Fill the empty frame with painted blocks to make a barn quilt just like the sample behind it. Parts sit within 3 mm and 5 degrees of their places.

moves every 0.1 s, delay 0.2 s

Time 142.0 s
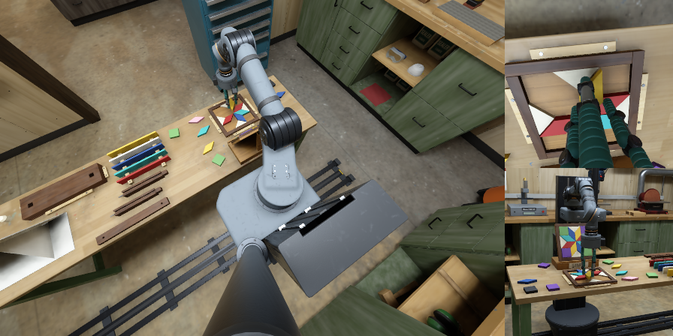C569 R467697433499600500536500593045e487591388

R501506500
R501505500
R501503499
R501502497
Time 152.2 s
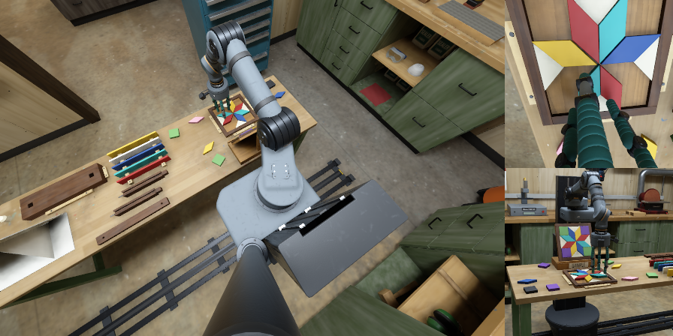C569 R455697414500600500596500470060e478581378

R480498443499476500500
R480499442499476500500
R480501443499476500500
R482502444499476500500
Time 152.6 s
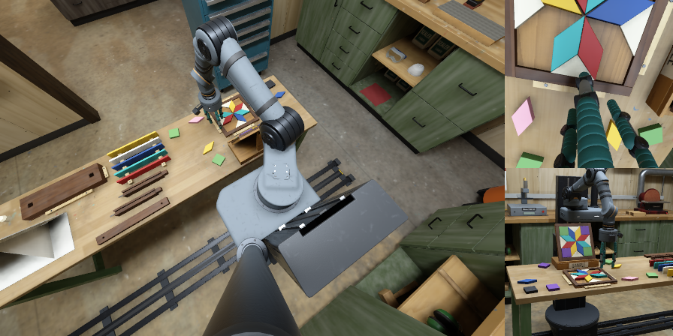C569 R447695391500600501600500504060e471573365

R484505451499479500500
R486509460499483500500
R491512475499488499500
R496511487499492500500
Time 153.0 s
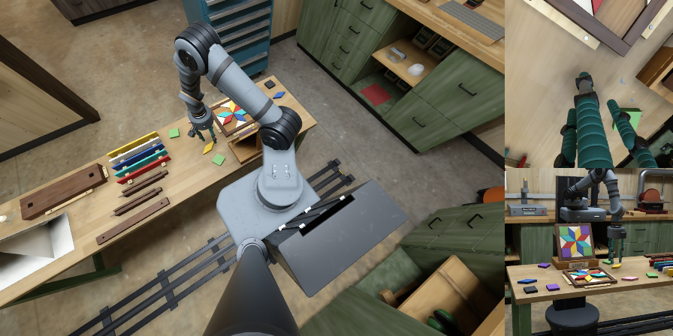C569 R439697368500600501593500538060e462572353

R498506495
R500501499
R500500500
hold
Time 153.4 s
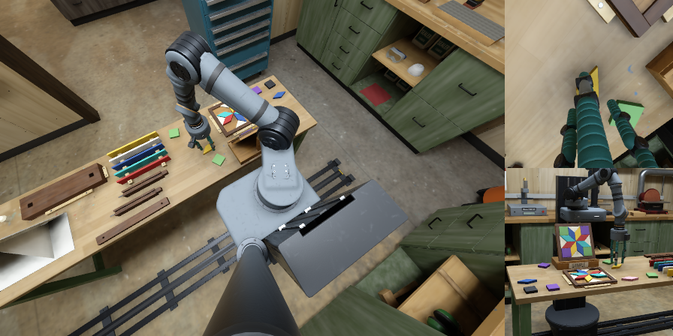C569 R437701363500600500588500547060e459574351

R500501501
R499505502
R498508502500501500500
R497509501
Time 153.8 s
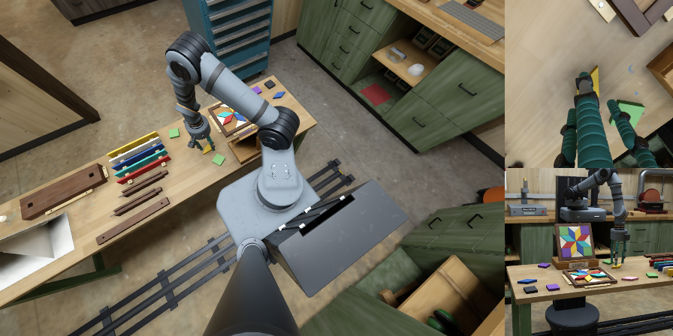C569 R437701363500600500589500546060e459575352

R498508501
hold
R501501500
hold
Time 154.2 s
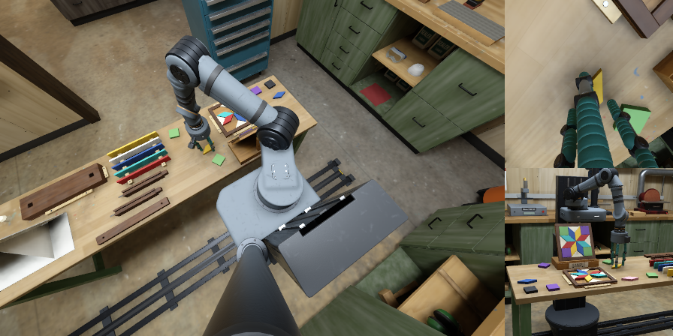C569 R437705364500600500589500546060e457577353

R500500500500500500479
hold
hold
hold
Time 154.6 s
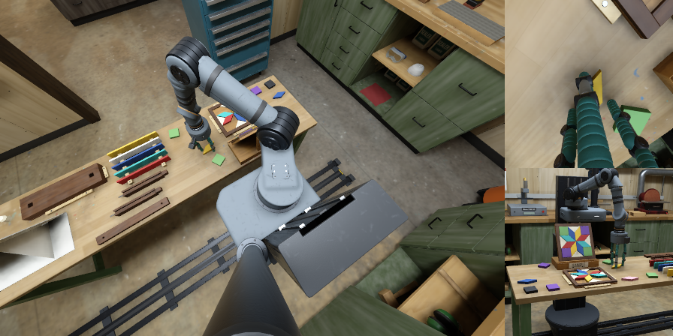C569 R437705364500600500589500546058e457577353

hold
hold
hold
R500500500500500500493
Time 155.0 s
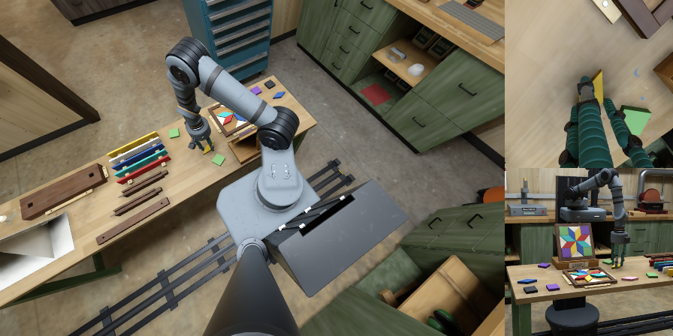C569 R437705364500600500589500546045e457577353

R500500500500500500504
hold
hold
hold
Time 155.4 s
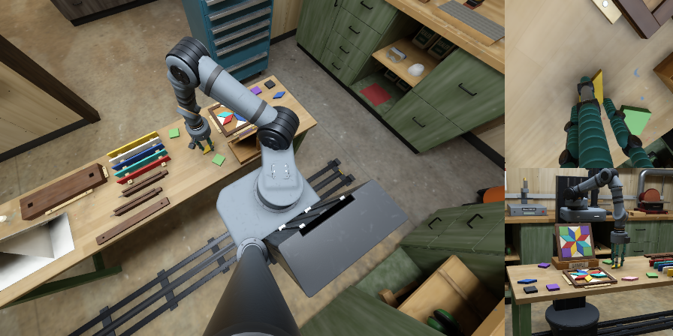C569 R437705364500600500589500546045e457577353

hold
R500492500
R500484501500499500500
R504480508500495499500
R508480518500490500500
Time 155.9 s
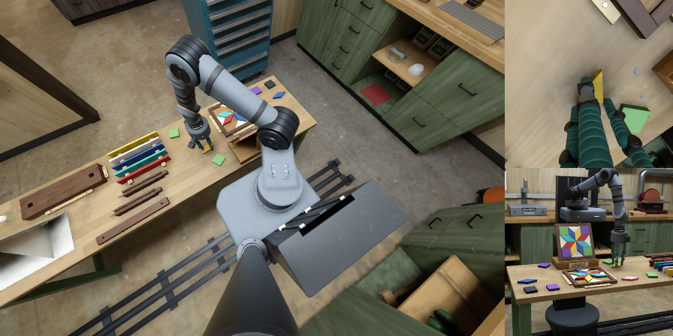C569 R437701364500600500589500546045e459574352

R515484534500485500500
R523490546500481500500
R530496549500479500500
R534499547500479500500
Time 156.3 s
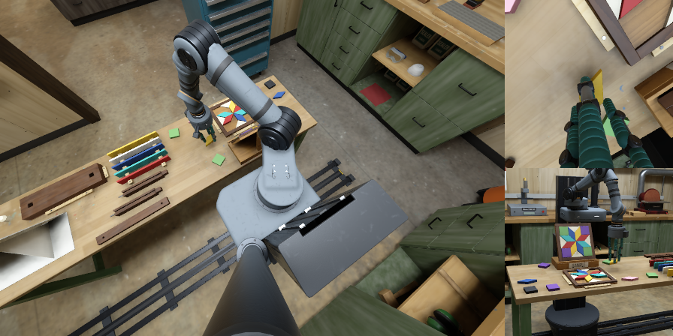C569 R443694378500600500576500565045e468570360

R539500544501479499500
R541501541501479499500
R539503534501481500500
R533505525500485500500
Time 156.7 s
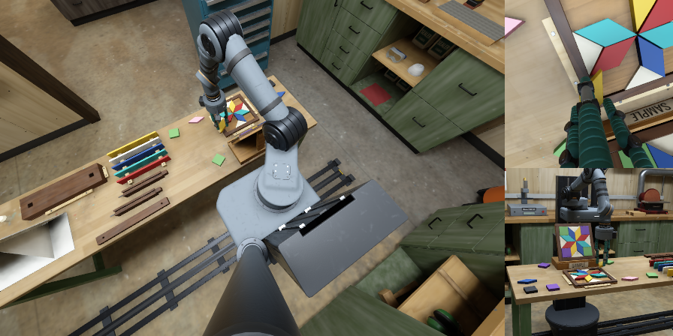C569 R460694397500600500552500586045e481572371

R523506515501489500500
R513506508501493500500
R505504503
hold
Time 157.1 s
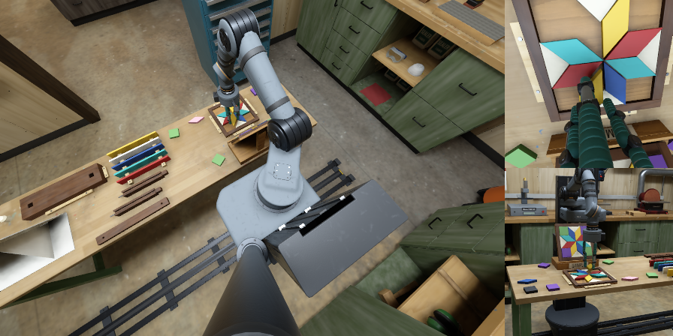C569 R471697405500600500536500593045e489575377

R500500500
hold
hold
R500502500
R500505500
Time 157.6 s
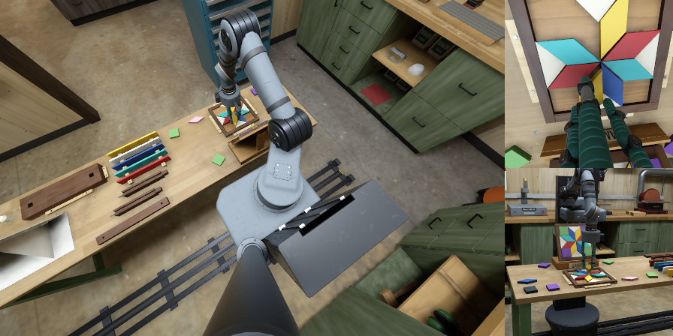C569 R472697405500600500535500594045e489575377

R500506501
R500505501
R499503502
R498502504
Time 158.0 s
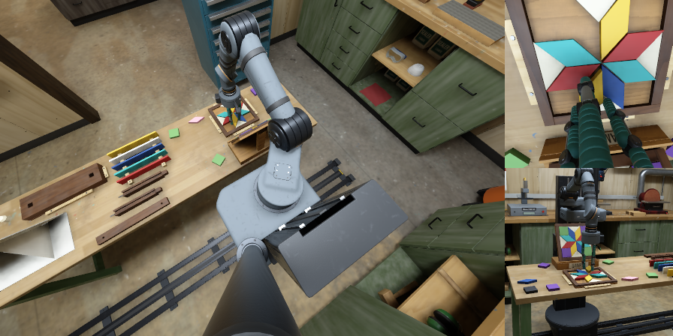C569 R472699405500600500535500594045e489577378

R498501504
R499501502
R500501501
R500503500
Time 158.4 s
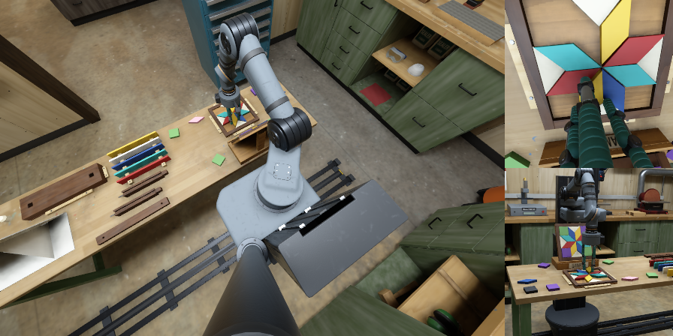C569 R471700406500600500535500594045e488578378

R500503500
R500502500
R501501499
hold
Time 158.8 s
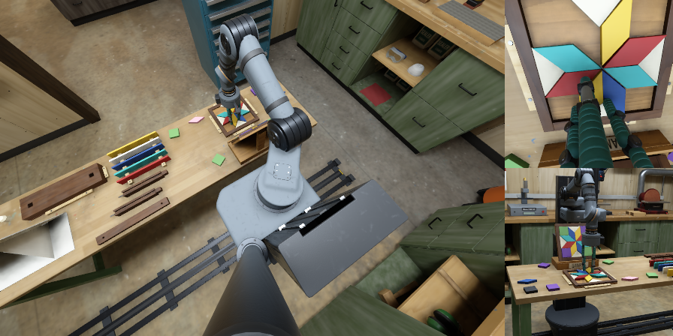C569 R471701407500600500535500594045e488578379

hold
R500500500500500500510
R500500500500500500509
hold
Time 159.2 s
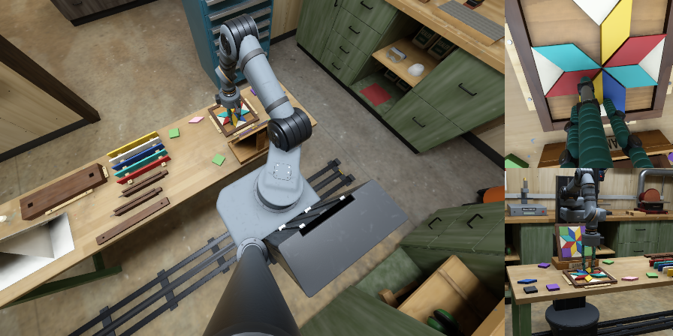C569 R471701406500600500535500594045e488578379

hold
hold
hold
R500494500
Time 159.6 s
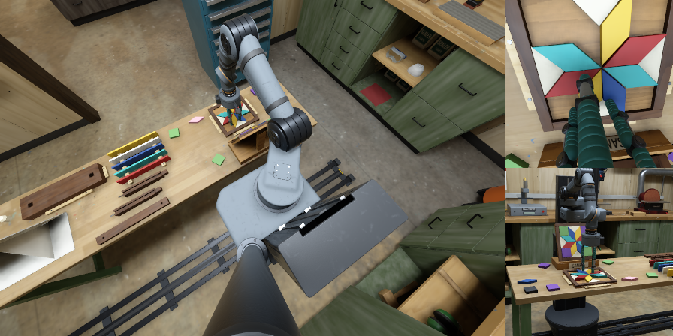C569 R471701406500600500535500594054e488578379

R498489500500500500524
R487488497
R472490493500501499500
R455494488500502499500
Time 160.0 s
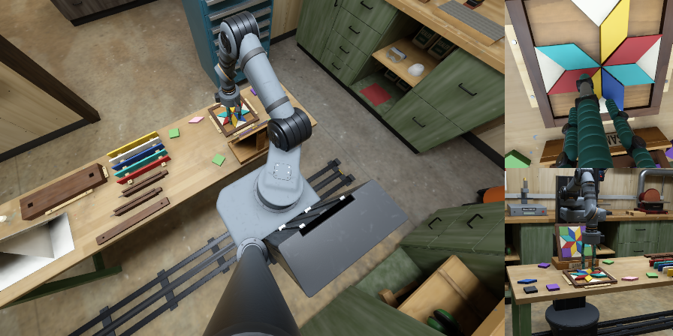C569 R469697406499600500535500593059e487576377

R443497486500503500500e465508486
R440499484500503500500
R440500484500502500500
R439501485500502500500
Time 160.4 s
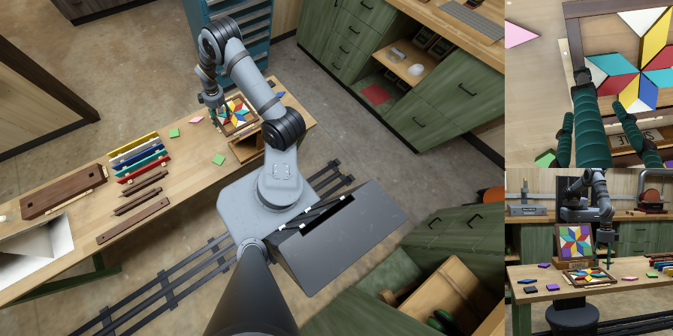C569 R446695400501600500539500592078e472578371

R439501484500503501500
R440500484500503501500
R440500484500502501500
R439501485501502501500
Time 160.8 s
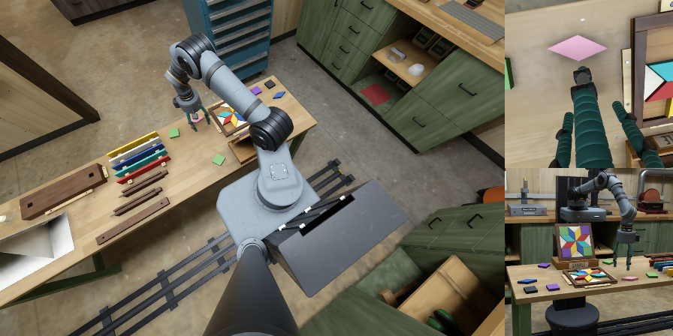C569 R419695393501600499543500590078e454585365

R440502485501502500500
R448506487501502500500
R458510490501502501500
R473512494
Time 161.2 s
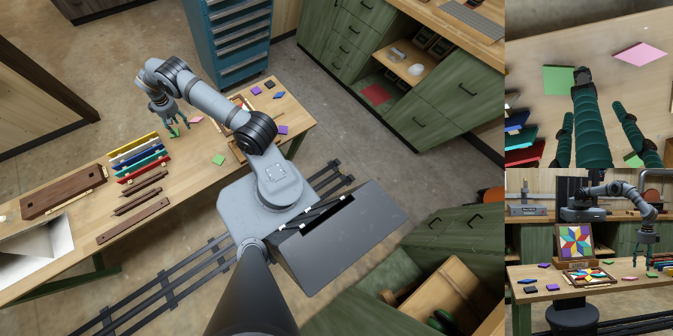C569 R394697387501600499546500589078e437598357

R486511498
R494506501
R498502501
hold
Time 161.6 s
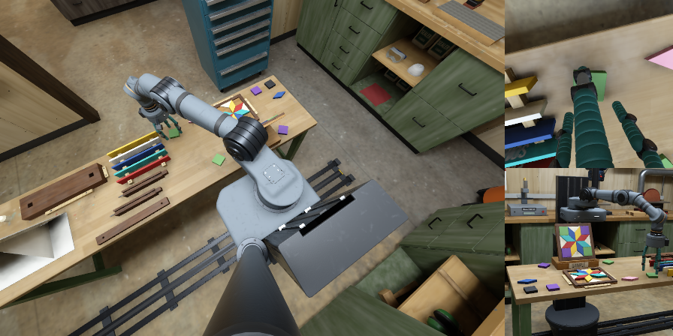C569 R386701385501600500547500588078e431607354

hold
R498501502500501500500
R497503504
R497506503500501500500
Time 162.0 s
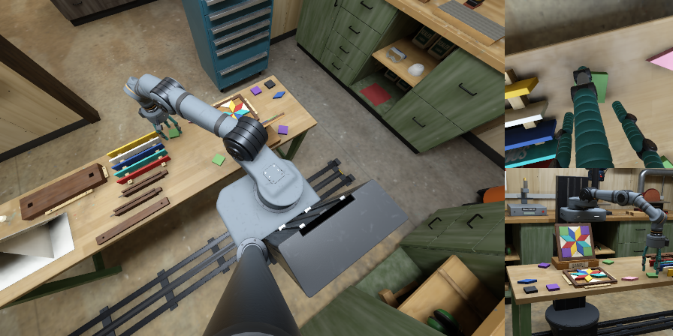C569 R385701385500600500548500588078e431608354

R499507502
R500507501
R500505501
hold
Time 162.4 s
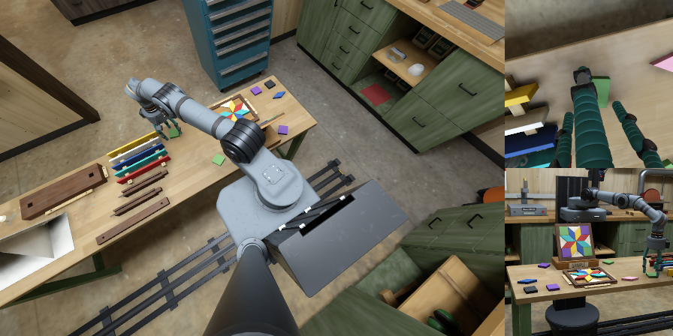C569 R385704386501600500549500587078e430612354

hold
R500500500500500500480
hold
hold
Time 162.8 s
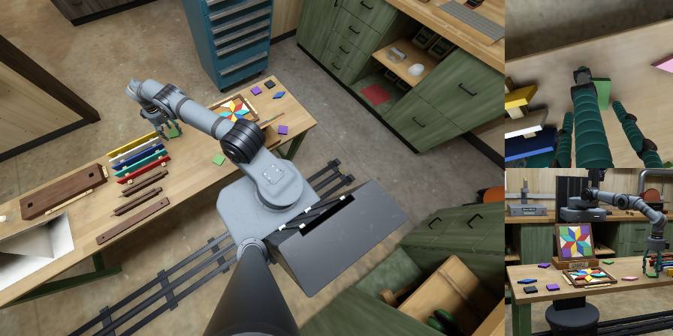C569 R385704386500600500549500587077e430613354

hold
hold
hold
R500500500500500500492
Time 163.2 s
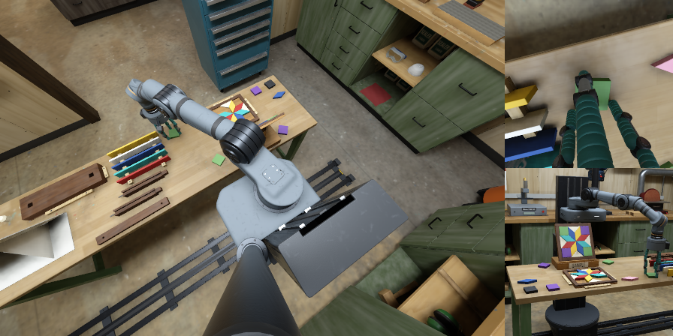C569 R385704386500600500549500587064e430613354

hold
hold
hold
hold
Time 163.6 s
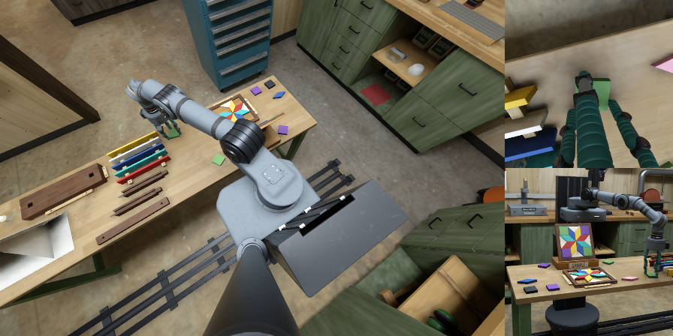C569 R385704386500600500549500587064e430613354

R500492500
R502484500
R510479502500499500500
R521480505500498500500
R538484510499497500500
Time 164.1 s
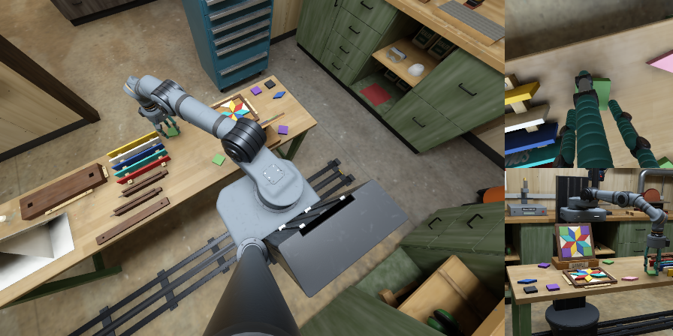C569 R386699387500600501548499588064e432605355

R553490513499496500500e538464519
R559495515499496500500
R560498514499496500500
R558500513499496499500
